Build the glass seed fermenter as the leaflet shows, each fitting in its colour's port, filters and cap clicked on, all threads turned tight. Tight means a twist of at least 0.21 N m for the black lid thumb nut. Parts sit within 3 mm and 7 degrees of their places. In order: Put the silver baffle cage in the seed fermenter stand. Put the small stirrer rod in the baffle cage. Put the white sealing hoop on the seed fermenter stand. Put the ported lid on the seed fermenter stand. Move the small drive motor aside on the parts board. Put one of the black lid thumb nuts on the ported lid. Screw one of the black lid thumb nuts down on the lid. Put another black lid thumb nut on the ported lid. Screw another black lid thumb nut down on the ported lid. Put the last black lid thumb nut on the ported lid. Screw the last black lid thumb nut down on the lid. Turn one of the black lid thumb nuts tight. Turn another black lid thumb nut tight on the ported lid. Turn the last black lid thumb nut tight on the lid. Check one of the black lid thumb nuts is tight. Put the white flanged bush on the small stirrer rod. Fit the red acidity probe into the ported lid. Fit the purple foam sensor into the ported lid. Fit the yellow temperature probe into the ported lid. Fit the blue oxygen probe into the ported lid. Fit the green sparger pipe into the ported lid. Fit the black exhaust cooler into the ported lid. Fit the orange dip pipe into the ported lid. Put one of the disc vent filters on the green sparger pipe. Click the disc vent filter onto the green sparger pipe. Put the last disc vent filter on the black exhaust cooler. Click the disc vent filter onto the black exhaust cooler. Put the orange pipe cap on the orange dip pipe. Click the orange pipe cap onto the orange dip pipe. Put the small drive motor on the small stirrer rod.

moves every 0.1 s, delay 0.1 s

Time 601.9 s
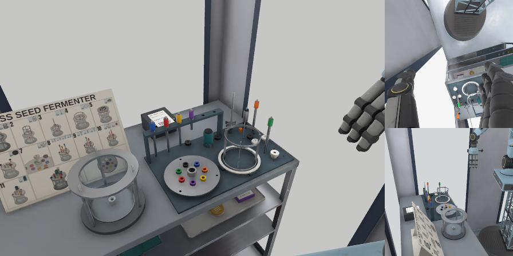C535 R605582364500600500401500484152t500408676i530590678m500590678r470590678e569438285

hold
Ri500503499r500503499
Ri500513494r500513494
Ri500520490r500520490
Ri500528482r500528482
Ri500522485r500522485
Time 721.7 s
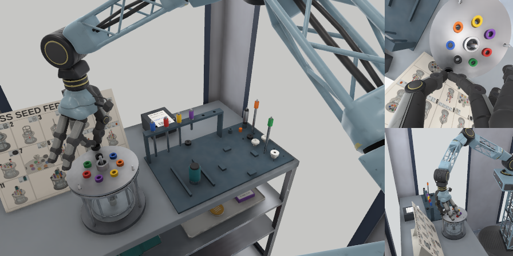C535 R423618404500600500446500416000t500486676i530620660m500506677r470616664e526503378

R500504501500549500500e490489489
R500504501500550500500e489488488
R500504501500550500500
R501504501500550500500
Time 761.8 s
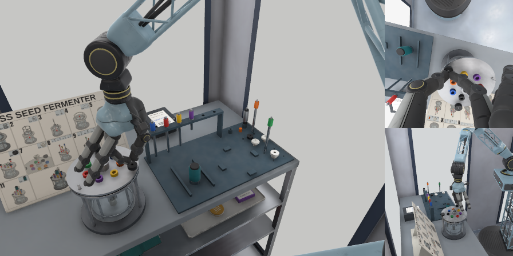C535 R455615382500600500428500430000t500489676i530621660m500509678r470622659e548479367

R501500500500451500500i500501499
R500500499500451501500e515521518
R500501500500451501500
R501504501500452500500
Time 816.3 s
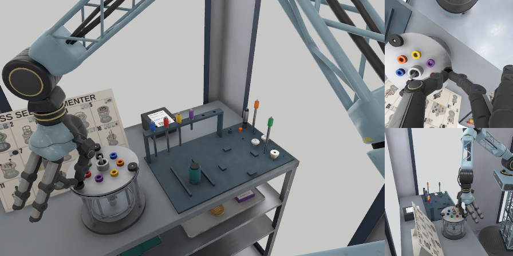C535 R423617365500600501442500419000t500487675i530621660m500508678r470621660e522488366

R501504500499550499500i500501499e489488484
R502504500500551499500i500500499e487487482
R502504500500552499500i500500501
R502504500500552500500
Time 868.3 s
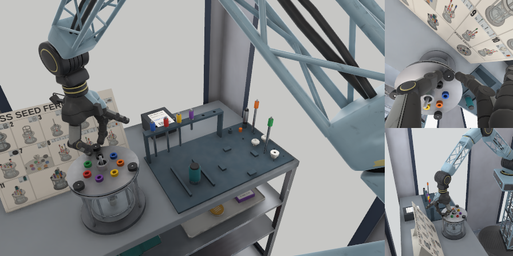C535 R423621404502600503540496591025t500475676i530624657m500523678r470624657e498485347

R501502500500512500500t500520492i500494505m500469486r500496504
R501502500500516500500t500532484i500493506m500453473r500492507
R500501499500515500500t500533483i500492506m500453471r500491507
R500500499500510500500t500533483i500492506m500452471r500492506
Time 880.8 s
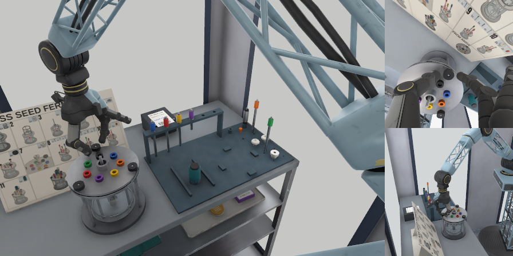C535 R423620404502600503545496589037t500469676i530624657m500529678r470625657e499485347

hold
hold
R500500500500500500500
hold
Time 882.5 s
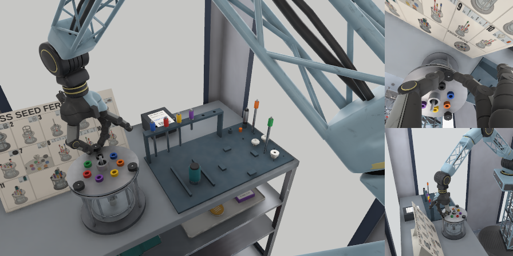C535 R423622404502600503559496581019t500478674i530611668m500520676r470612667e496486346

Ri500492505r500492505
Ri500492504r500492505
R501500500500503500500r500492504
R500500500500510500500i500496502r500495502
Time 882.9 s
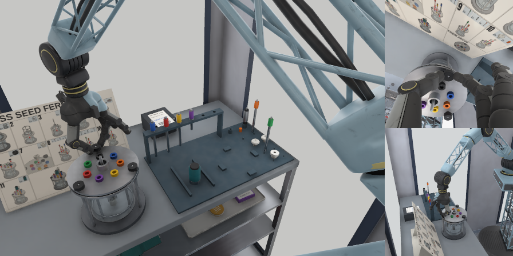C535 R423622404502600503560496580019t500478674i530600674m500520676r470601674e496486346

R500500500500516500500i500495502r500497501
R500500500500513500500r500497501
hold
hold
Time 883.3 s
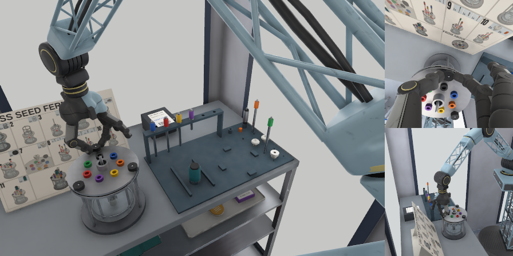C535 R423622404503600502571496571019t500478674i530596676m500520676r470597675e495486345

R501500500500509500500
R501500500500516500500
R501500500500514500500
hold
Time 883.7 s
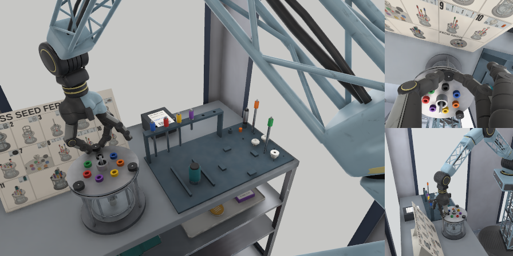C535 R423622404503600502580496560019t500478674i530595676m500520676r470596676e494486343

hold
R501500500500509500500
R501500500500516500500
R500500500500514500500
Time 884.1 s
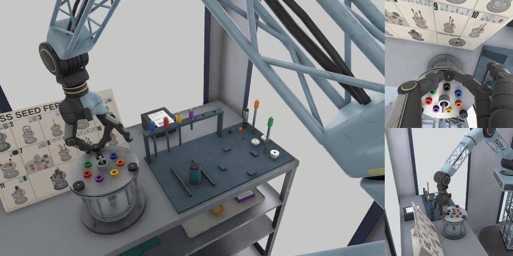C535 R423622404503600502584496554019t500478674i530595676m500520676r470596676e493486343

hold
hold
R501500500500509500500
R501500500500516500500
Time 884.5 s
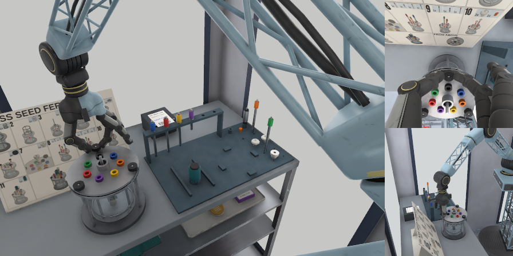C535 R423622404503600501588496547019t500478674i530595676m500520676r470596676e492486342

R501500500500514500500
hold
R501500500500503500500
hold
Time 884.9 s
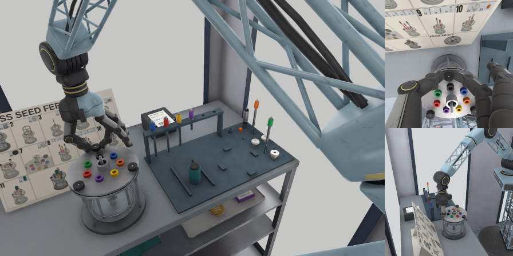C535 R423622404503600501594496535019t500477674i530595676m500520676r470596676e491486341

hold
R501500500500509500500
R501500500500515500500
R501500500500513500500
hold
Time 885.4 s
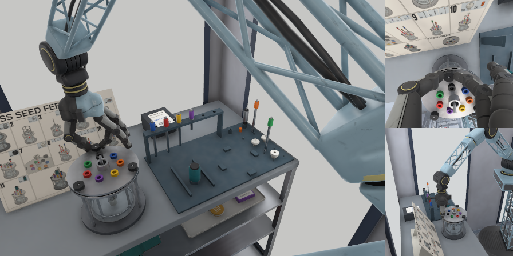C535 R423622405503600501597496524019t500478674i530595676m500520676r470596676e490486340

hold
hold
Rt500525489m500463481
Rt500509497m500486495
Rt500499500m500500501
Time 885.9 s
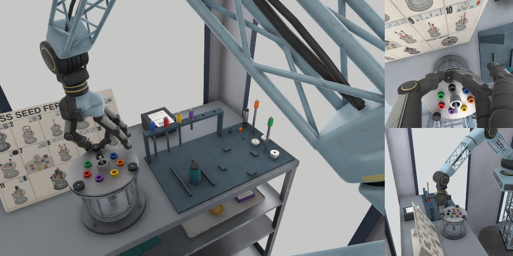C535 R423622405503600501598496521019t500477674i530595676m500519677r470596676e490486340

Rm500501500
hold
R500501497t500500499m500500499
Rt500498499m500501499
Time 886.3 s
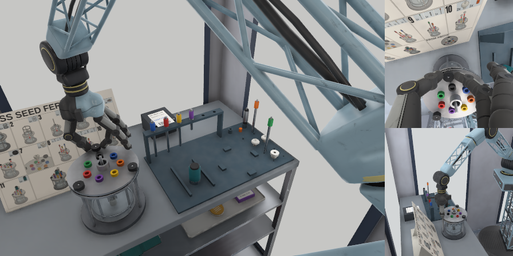C535 R423621405504600501598496521024t500475675i530595676m500522677r470596676e490486340

Rt500497499m500502499
Rt500497500
hold
hold
Rm500499500
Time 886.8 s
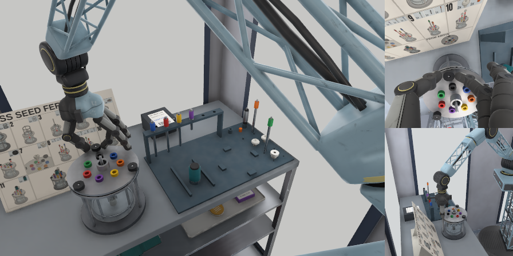C535 R423622404504600501598496521029t500472674i530595676m500524676r470596676e490486339

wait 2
R500484500t500496501i500514493m500503501r500514493
R502468499500498500500t500495502i500520489m500505502r500517491
R511460493500487500500t500497501i500522486r500517490
R524468484500475500500t500499501i500515489m500503501r500515490e531468492
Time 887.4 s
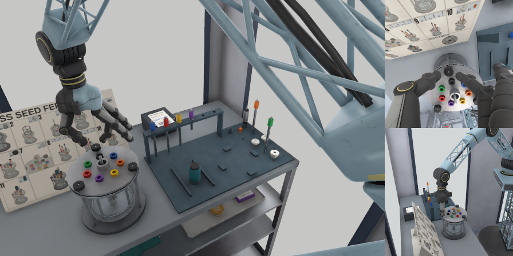C535 R424612403503600501596496528036t500469675i530612667m500528678r470611668e494480337

R535482477500462500500i500511491r500512490
R542494472500453500500i500507494r500510492
R545502469499449500500i500505496r500506495
R545503468499449500500
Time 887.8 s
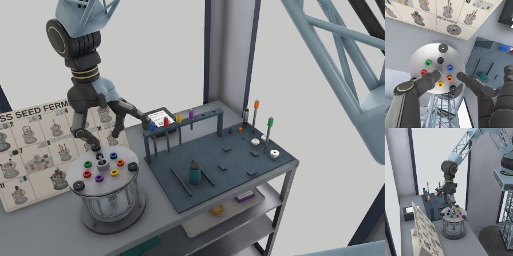C535 R438608394502600503569496572037t500469676i530623658m500529678r470623659e505470335

R542506471499454500500r500501499
R535512476499461500500
R523518485499474500500
R510520494499488499500
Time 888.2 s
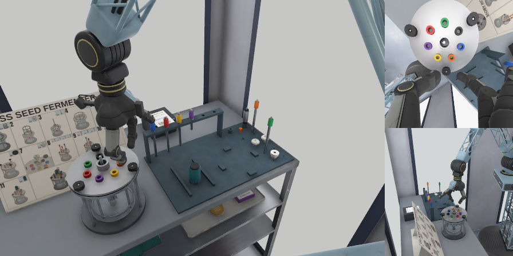C535 R454611383500600504515496599037t500469676i530625657m500529678r470624657e520462334

R502516498
R499511499
R500506500
R501504501
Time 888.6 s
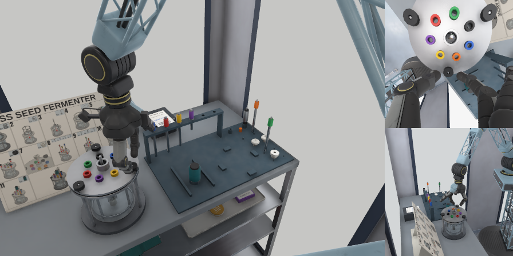C535 R455618382501600503510497599037t500469676i530625657m500529678r470625657e519464336

hold
hold
hold
R500502499500493501500
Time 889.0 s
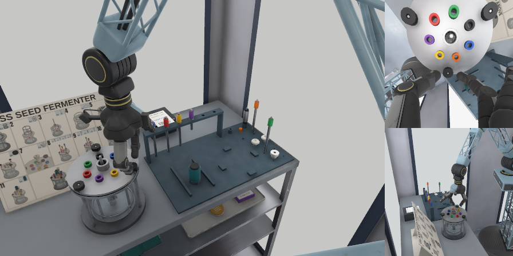C535 R455618383501600503510497599037t500469676i530625657m500529678r470625657e519464337

R500505499500486501500
R500506499500483500500
R500506500500485500500
R500505499500490500500e504504508
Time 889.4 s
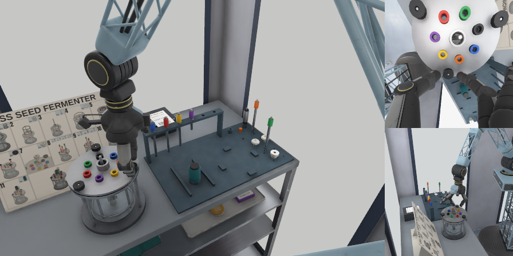C535 R455620382500600503490497599037t500469676i530625657m500529678r470625657e520465339

R501504499500494500500
R501503500500497500500
R500502500
hold
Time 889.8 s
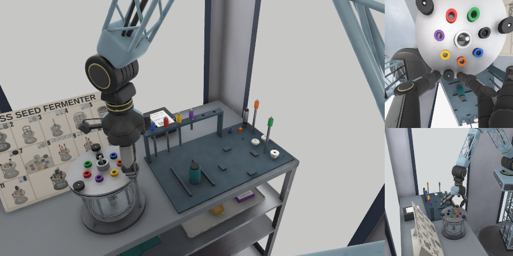C535 R455622382500600503484497599037t500469676i530625657m500529678r470625657e521466341

hold
R500500500t500503500m500496500
R500499500t500507500m500492500
Rt500510500m500489500
R500499500500501500500t500510500m500494500
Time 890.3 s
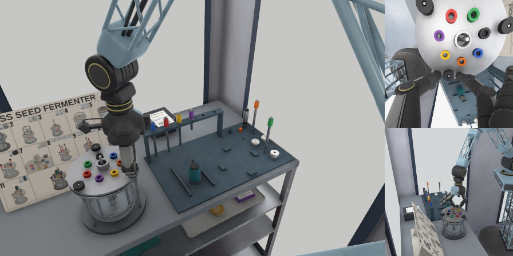C535 R455621382499600503484497599029t500472676i530625657m500524678r470625657e521466341

R500500500500506500500t500499500m500498500
R500502500500512500500t500512495i500497503m500479491r500497503
R500502500501516500500t500525488i500493506m500460479r500493506
R501501500500515500500t500535482m500449467
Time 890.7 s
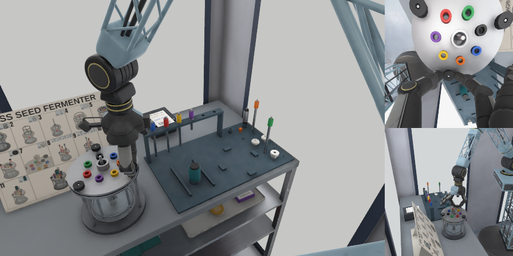C535 R455622382500600503498497600022t500476675i530623659m500521678r470623659e519466340

R501500500500510500500i500492506r500492506
R501500500i500492506m500449468r500492506
Ri500492506r500492506
Ri500492505r500492505
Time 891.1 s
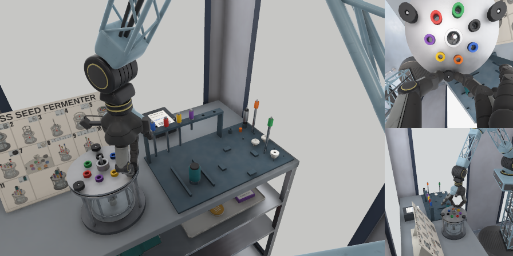C535 R455622382500600503506497600020t500477675i530613666m500520677r470613666e518466339

Ri500492505r500492505
Ri500492505r500492505
R501500500500502500500i500492505r500492505
R501500500500508500500i500492504r500492504
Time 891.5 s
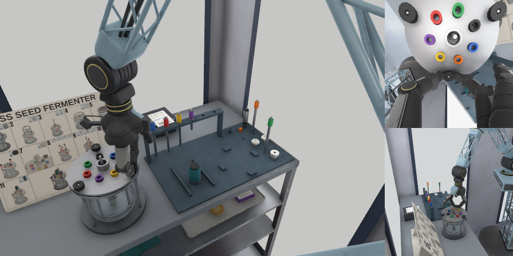C535 R455622382500600503507497600020t500477675i530604672m500520677r470604672e518466339

R501500500500514500500
R502500500500512499500
Ri500496502r500496501
R502500499500502500500
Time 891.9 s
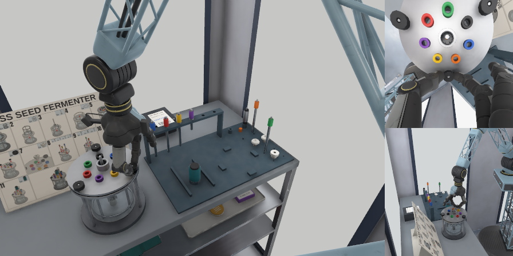C535 R454622383501600503520496598019t500477674i530598675m500520677r470597675e516466337

hold
hold
R502500500500508500500
R502500500500515500500
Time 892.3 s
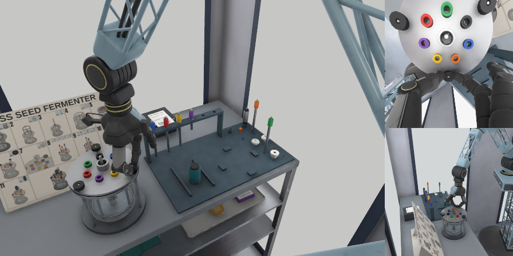C535 R454622382500600504522496598019t500478674i530595677m500520677r470594676e516465337

R501500500500513500500
hold
hold
R500500500500509500500
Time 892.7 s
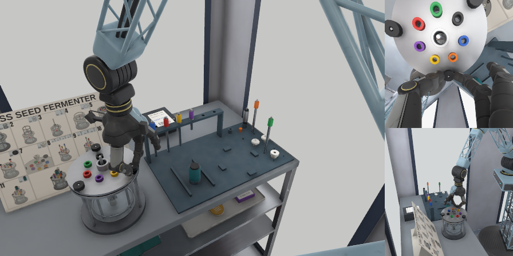C535 R455622382501600503534496594018t500478674i530595677m500519677r470594676e515465335

R500500500500516499500
R500500500500514500500
hold
hold
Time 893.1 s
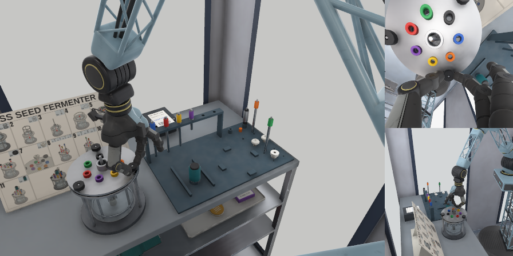C535 R455622382501600503548496588018t500478674i530595677m500519677r470594676e513465334

R500500500500510500500
R500500500500517499500
R500500500500514500500
hold
